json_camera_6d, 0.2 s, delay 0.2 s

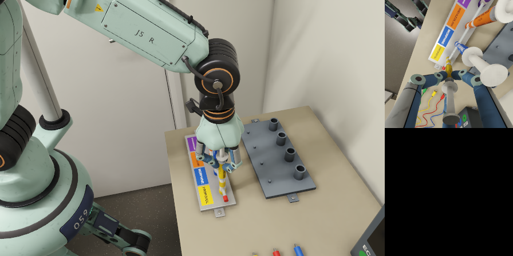R 66 77 655, 10 70 71, 98 -19 4, 9, tips 0 -12 145, 11 7 145, -12 7 144. Base. Camera 650, -9 -71 -70
{"arm": {"position": [0.066, 0.077, 0.655], "rotation": [-0.164, -0.689, 0.706, 0.981, -0.190, 0.043], "gripper": 0.009, "thumb": [0.000, -0.012, 0.145], "index": [0.011, 0.007, 0.145], "middle": [-0.012, 0.007, 0.144]}, "base": [0.000, 0.000, 0.000]}

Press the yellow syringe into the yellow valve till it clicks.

{"arm": {"position": [0.065, 0.075, 0.653], "rotation": [-0.164, -0.690, 0.705, 0.982, -0.181, 0.051], "gripper": 0.010, "thumb": [0.000, 0.008, 0.134], "index": [-0.015, -0.009, 0.127], "middle": [0.012, -0.007, 0.128]}, "base": [0.000, 0.000, 0.000]}
